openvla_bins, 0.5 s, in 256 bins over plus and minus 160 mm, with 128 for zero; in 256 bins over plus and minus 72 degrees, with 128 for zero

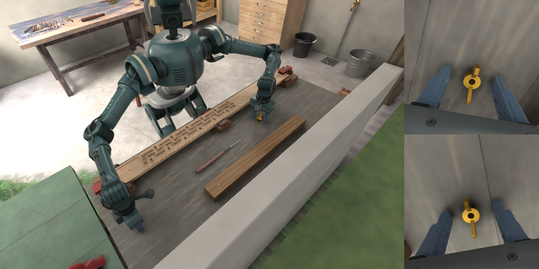R -236 310 775, 5 68 73, 64 54 -54, 56. L 290 -82 1103, 6 67 74, -76 -45 47, 56. Base. Camera 1576, -6 -69 -73

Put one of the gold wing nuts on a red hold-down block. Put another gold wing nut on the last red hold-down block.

128 128 128 128 128 128 4 128 128 128 128 128 128 13 128 128 128
